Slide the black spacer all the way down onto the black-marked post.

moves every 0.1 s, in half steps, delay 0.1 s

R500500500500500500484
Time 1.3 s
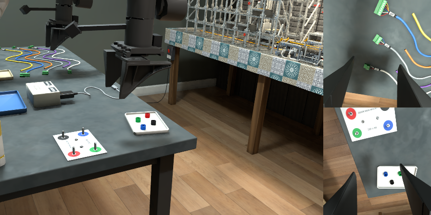C520 R479550412499600501450498587075 L405554538501600498449502586075

R519510517502500493500
R550524543505502485467
R582538571507502476500
R611554595510502470484
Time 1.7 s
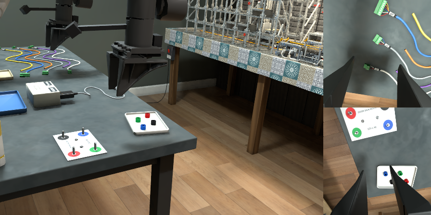C520 R480550413500600502450499587042 L405554538501600498449502586075

R625568607510502468500
R621574603510504470500
R599580582507504476500
R565586556502504484500
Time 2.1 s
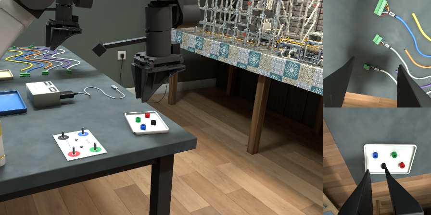C520 R495559427511599507450500586026 L405554538501600498449502586075

R536566535500504489500
R521534524502504487500
R512516516
R506512509
